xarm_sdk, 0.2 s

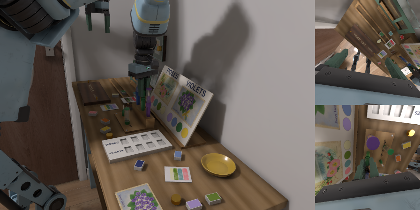R 386 -348 119, 0 0 -100, -98 21 0, 13. L 498 14 321, 0 0 -100, 0 -100 0, 110. Base. Camera -281 -859 443, 76 50 -41, 57 -82 4
right.set_servo_cartesian([386.1, -347.6, 119.1, -179.8, 0.1, -101.9])
right.set_gripper_position(99)
left.set_servo_cartesian([498.4, 13.9, 321.3, 180.0, 0.0, 0.1])
left.set_gripper_position(850)
base.move(0.0, 0.0, 0.0)

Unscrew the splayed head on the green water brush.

right.set_servo_cartesian([386.2, -347.6, 119.1, -179.8, 0.1, -78.9])
right.set_gripper_position(0)
base.move(-0.1, 0.2, 0.0)
